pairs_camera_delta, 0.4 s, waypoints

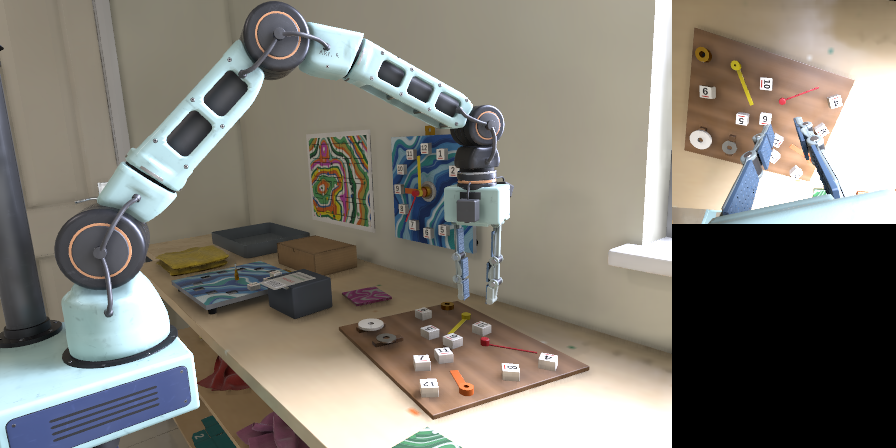R 248 114 828, 6 98 18, 80 6 -59, 37. Base. Camera 404, -7 -98 -18

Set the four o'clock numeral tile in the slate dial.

position x=+81 y=+25 z=-56 rotation rx=-0.2 ry=-2.7 rz=-0.9 | base forward=+0 left=+0 turn_left=+0.0
